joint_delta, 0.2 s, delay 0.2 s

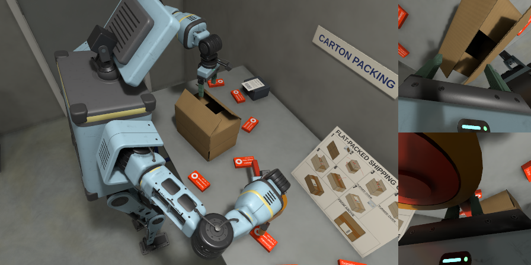R joints 74 76 -76 97 107 -60 123, 448 -397 113, 20 46 -87, -93 38 -1, 22. L joints 127 16 -104 94 115 -83 14, 426 27 303, 0 0 -100, -86 -51 0, 96. Torso joints 504. Base. Camera -43 -766 1066, 31 57 -76, 89 -46 2

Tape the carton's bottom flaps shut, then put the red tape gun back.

R503499500501493496505478 L499500500499500501499500 B486566434
